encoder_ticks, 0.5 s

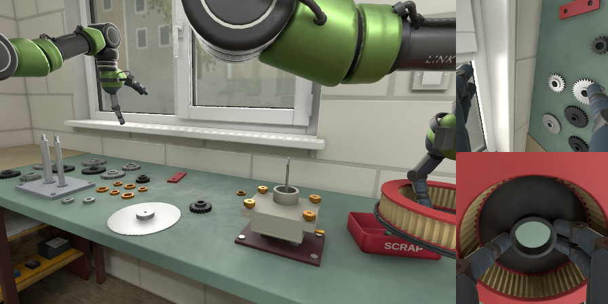R joints 65 13 78 39 -100 79, 333 -598 151, 0 -1 -100, -77 -64 0, 46, tips 0 -32 145, 12 32 147, -12 32 147. L joints 5 2 112 -1 -111 -6, 563 259 288, 69 2 -72, -72 1 -69, 126, tips 0 75 145, 12 -74 147, -12 -74 147. Torso joints 823. Base. Camera -121 -441 315, 89 41 -21, 42 -91 2
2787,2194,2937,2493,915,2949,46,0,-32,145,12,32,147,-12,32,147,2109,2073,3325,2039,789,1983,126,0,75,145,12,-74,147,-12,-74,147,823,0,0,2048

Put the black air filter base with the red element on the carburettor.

2657,2072,3227,2517,868,3161,32,0,-12,140,12,15,143,-12,16,143,2109,2073,3325,2039,790,1983,126,0,75,145,12,-74,147,-12,-74,147,823,0,0,2048
